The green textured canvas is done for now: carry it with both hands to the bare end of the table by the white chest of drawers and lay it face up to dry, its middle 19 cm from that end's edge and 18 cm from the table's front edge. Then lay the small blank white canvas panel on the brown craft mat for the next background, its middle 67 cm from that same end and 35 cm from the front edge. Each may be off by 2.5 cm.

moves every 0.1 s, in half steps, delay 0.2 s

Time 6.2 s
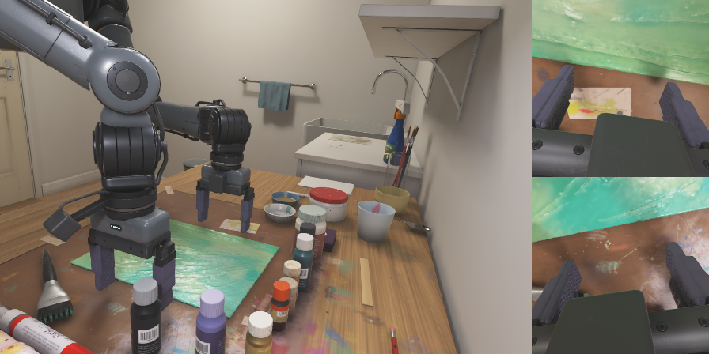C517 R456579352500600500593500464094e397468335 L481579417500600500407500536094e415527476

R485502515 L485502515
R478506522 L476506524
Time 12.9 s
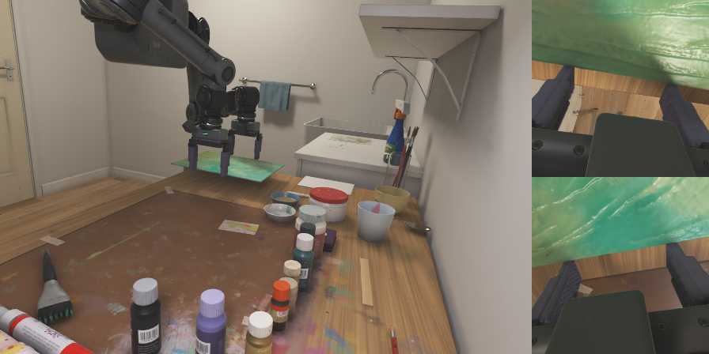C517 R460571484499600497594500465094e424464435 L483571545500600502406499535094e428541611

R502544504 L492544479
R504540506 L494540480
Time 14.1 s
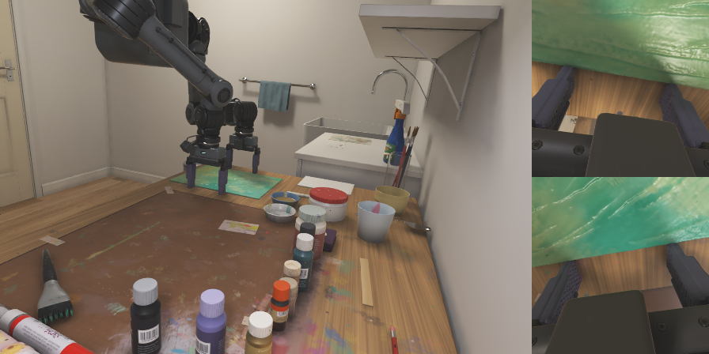C517 R460583482499600498594500466094e423471435 L482583542500600502406500534094e427542613

R495486486 L507488515
R499468490500500500500 L509470511
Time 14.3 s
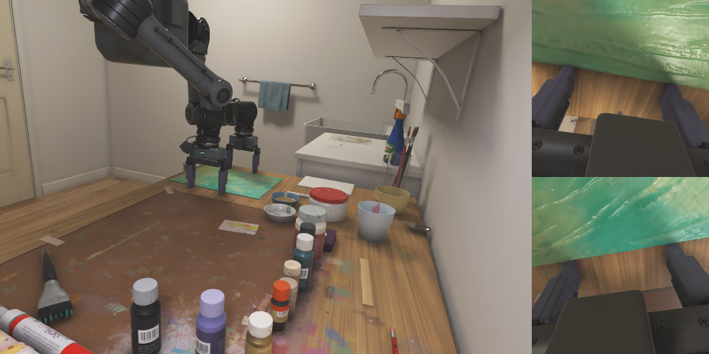C517 R460583482500600500594500466085e421471435 L482583543500600500406500535094e426542613

R510456497e502468496 L512456501
R531458508 L530458496
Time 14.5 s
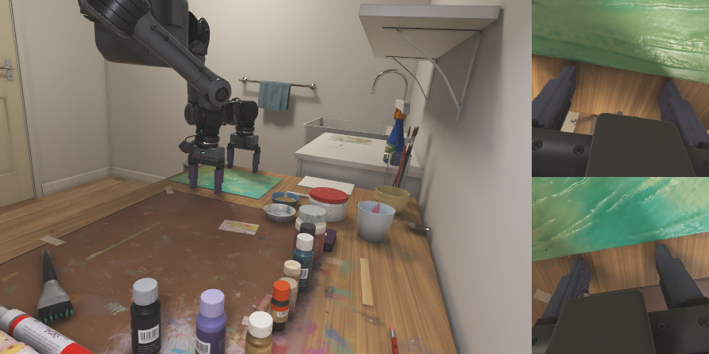C517 R459581480500600500594500466072e420469433 L483581545500600500406500534076e426542613

R553470516 L550470492
R580484524 L573484488
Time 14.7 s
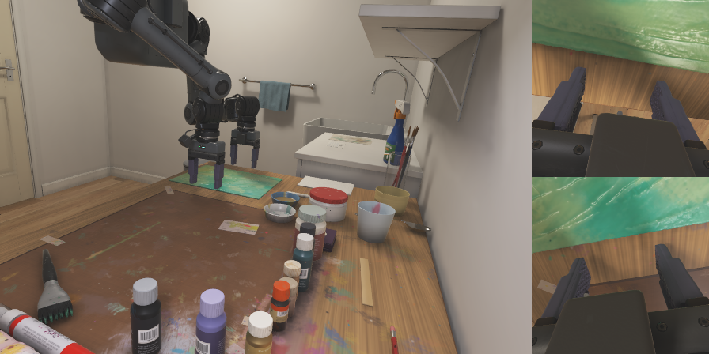C517 R461576480500600500594500466072e422466434 L485576544500600500406500534072e428541610

R601494530 L591494483
R613500533 L607498481
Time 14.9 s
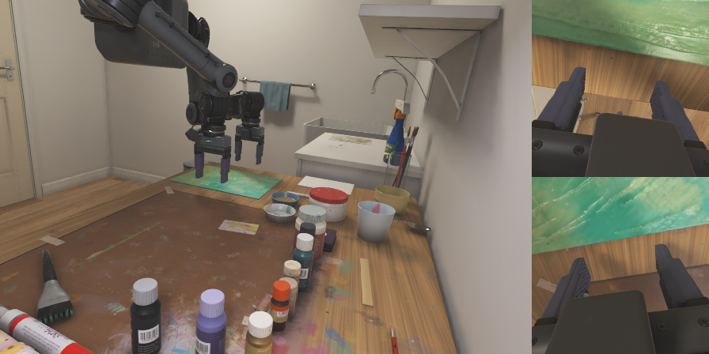C517 R468573482500600500594500466072e428465438 L491574543500600500406500534072e433540606

R621500536e576504576 L613498481
R623500538e577504588 L615500479
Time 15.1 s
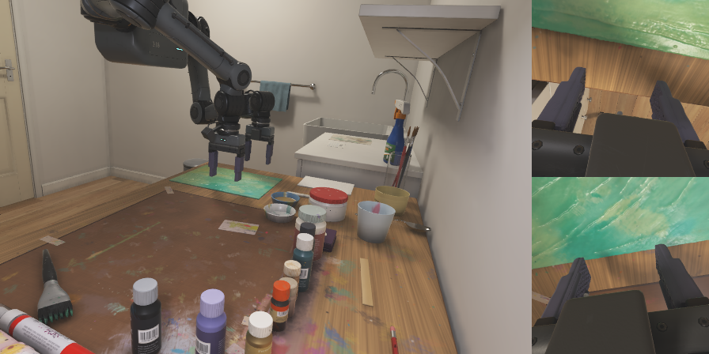C517 R480573486500600500594500466072e436466445 L502573541500600500406500534072e440537601

R623502538e570508597 L615502479
R619510535 L611508481
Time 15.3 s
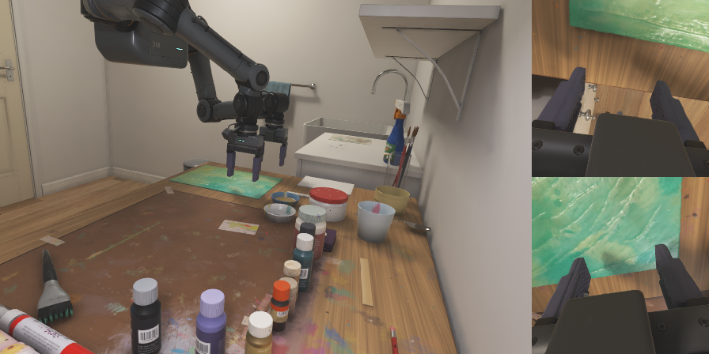C517 R493573490499600500594501466072e445467455 L515573539500600500406500535072e450532596

R613516531 L605514482
R594524527e546530627 L589522485
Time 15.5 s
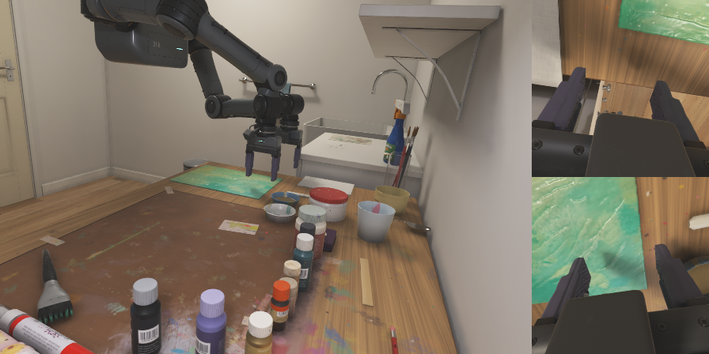C517 R507574494499600500594501466072e453469467 L527574537499600500406499535072e459526591

R574526520e534532626 L569524488
R549522510e516536601 L544522492
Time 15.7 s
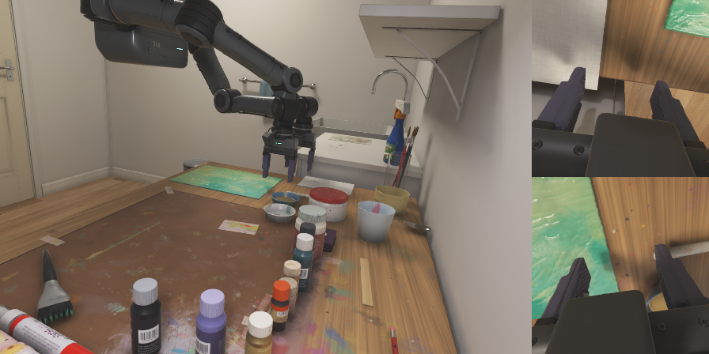C517 R516575497499600500594501466072e456471474 L536575535499600500406499535072e464522589

R529514506e502532570 L524516496
Re499518532 L510508497
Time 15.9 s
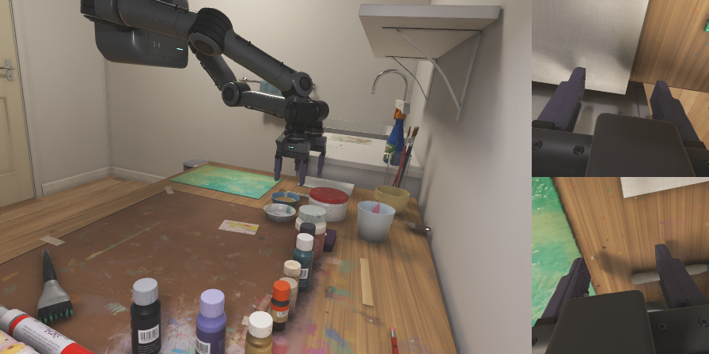C517 R525578500499600500594501466072e460474489 L544578534499600500406499535072e471515586

R504502498
R502500496
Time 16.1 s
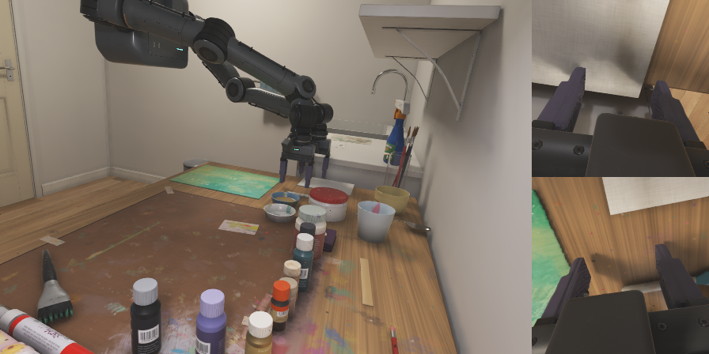C517 R528579501499600500594501466072e460479498 L547580533500600500406500535072e474511585

hold
L500502500
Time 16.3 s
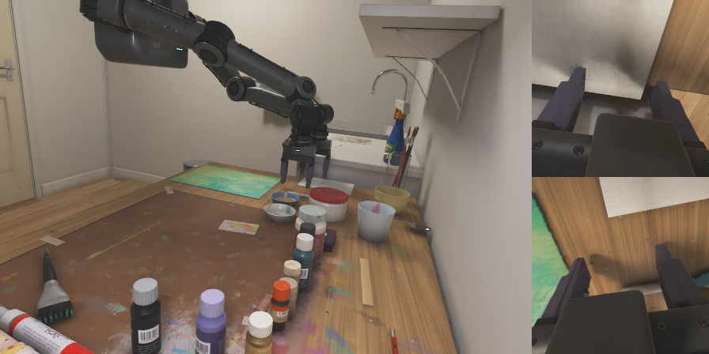C517 R528580501500600500594500466072e460479499 L547579533500600500406500535072e474511585

L500506500
L500512500
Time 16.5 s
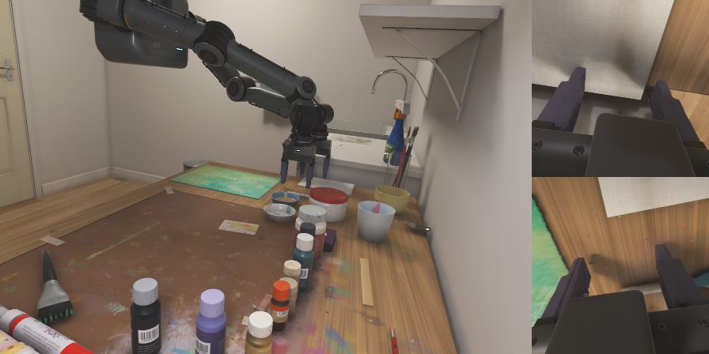C517 R528580501500600500594500466072e460479499 L547579533500600500406500534072e474511585

L500516500
L500516500
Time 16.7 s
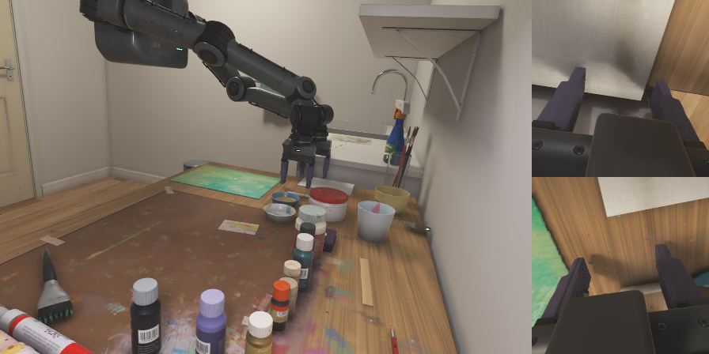C517 R528580500500600500594500466072e460479498 L547580533500600500406500534072e475511585

L496510498
L486506499
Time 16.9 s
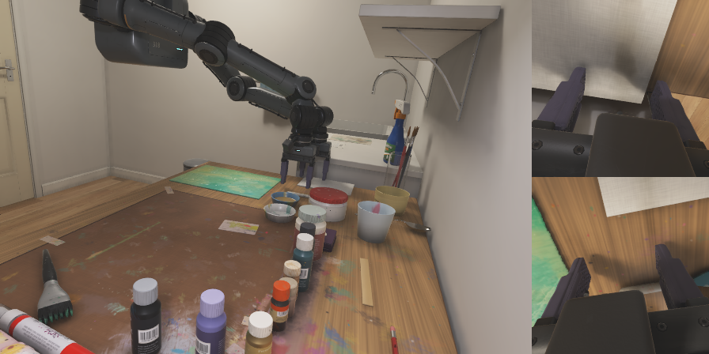C517 R528580500500600500594500466072e460479498 L547582533500600500406500534072e475510585

L468506497
L451506494
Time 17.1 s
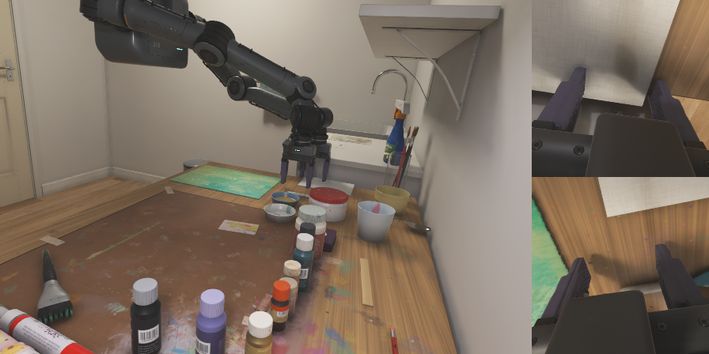C517 R529579500500600500594500466072e460479498 L547583533501600500406501534072e474511585

L447506492
L451504494
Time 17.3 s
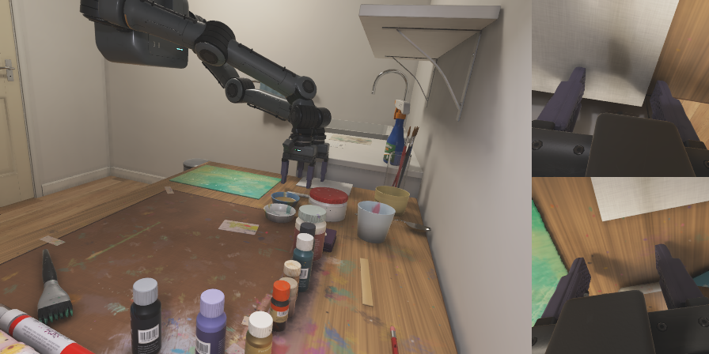C517 R529579500500600500594500466072e460479498 L543583532501600500406501534072e470516586

L468502497
L484500499
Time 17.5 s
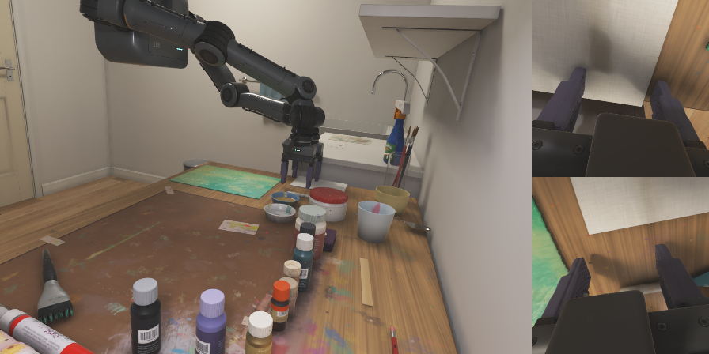C517 R528580500500600500594500466072e460479498 L538583531501600500406501534072e465520587

L498492506
L509482513
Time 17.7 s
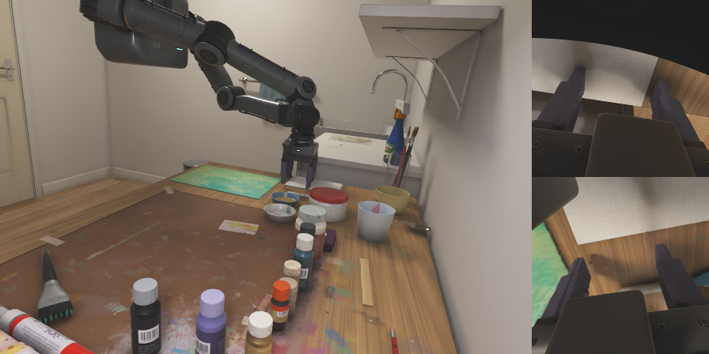C517 R528580500500600500594500466072e460479498 L535583531501600500406501534072e464521588

L524484526
L535492535
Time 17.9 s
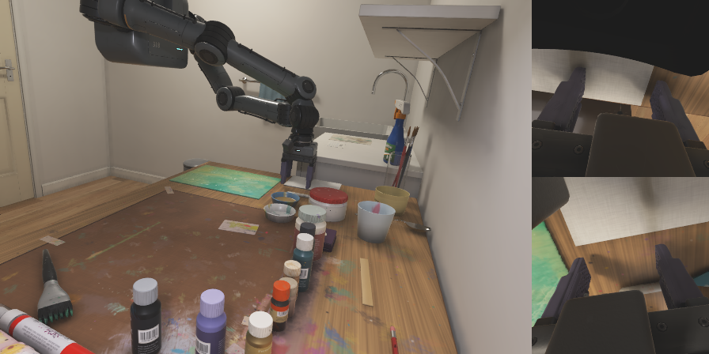C517 R528580500500600500594500466072e460479498 L535582531501600500406501534072e464521588

L533496535
L524498526
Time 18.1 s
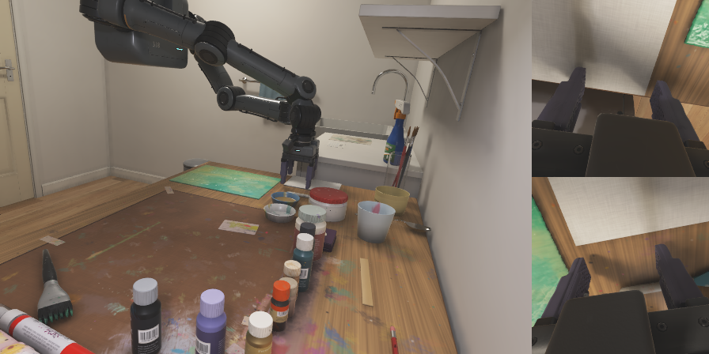C517 R528580500500600500594500466072e460479498 L539580535500600500406500534072e467520589

L511500513
hold
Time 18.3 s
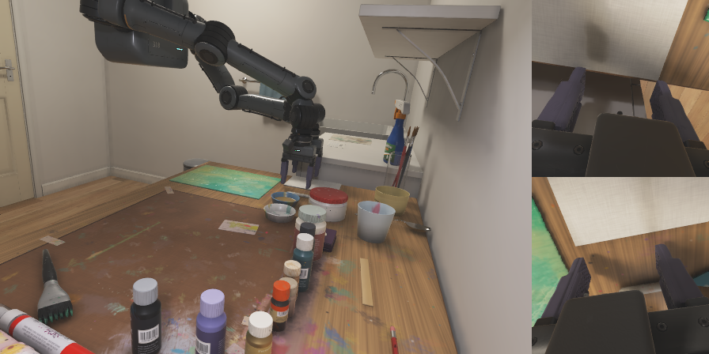C517 R529580501500600500594500466072e460479498 L542579539500600500406500534072e468520590

hold
hold
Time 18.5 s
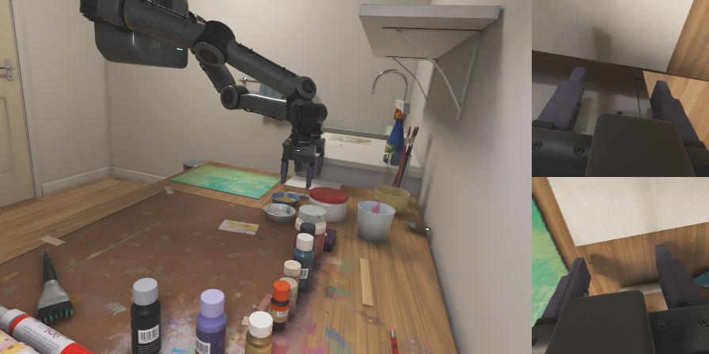C517 R528580500500600500594500466072e460479498 L543580540500600500406500535072e468520591

R502506502 L502504500
R506510502 L502510500
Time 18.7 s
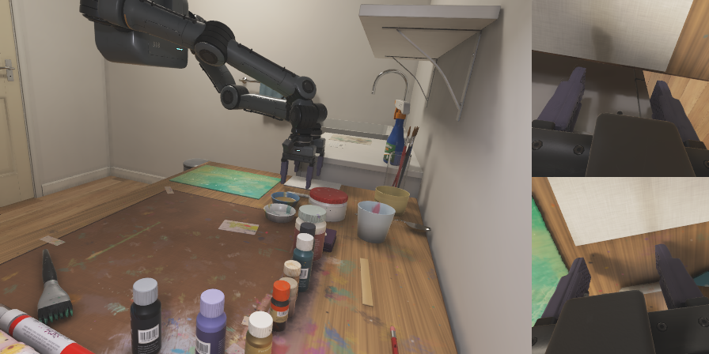C517 R528580500500600500594500466072e460479498 L543580540500600500406500534072e468520591

R504514504 L502514500500498500500
R502516504500498500500 L500516498
